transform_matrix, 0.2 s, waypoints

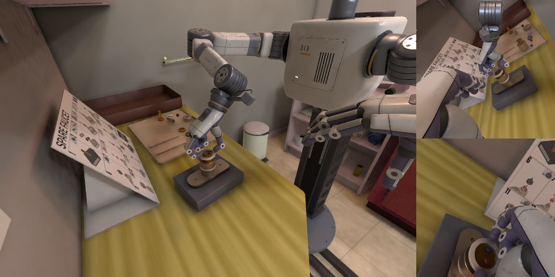R 574 11 970, 1 11 -99, 100 -5 0, 26, tips 16 19 107, 16 75 107, 6 45 63, -10 43 57, -22 42 51. L 480 310 1117, 8 -30 -95, -24 92 -31, 96, tips 15 12 123, 21 -106 124, 4 -106 125, -13 -107 122, -28 -104 102. Base. Camera 781 407 1314, -40 -74 -54, -86 51 -6
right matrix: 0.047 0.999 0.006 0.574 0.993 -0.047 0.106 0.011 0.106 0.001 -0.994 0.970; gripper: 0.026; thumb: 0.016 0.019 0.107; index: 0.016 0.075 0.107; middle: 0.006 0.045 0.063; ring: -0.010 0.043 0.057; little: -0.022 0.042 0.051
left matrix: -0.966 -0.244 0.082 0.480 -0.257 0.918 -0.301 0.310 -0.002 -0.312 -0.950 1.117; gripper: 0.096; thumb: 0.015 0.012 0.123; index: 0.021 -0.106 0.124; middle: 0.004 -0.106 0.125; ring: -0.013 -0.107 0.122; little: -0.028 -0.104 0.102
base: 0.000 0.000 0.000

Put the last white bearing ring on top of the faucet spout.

right matrix: 0.047 0.999 0.005 0.574 0.993 -0.048 0.106 0.011 0.106 0.000 -0.994 0.964; gripper: 0.011; thumb: 0.016 0.025 0.105; index: 0.017 0.068 0.106; ring: -0.011 0.043 0.056; little: -0.021 0.042 0.051
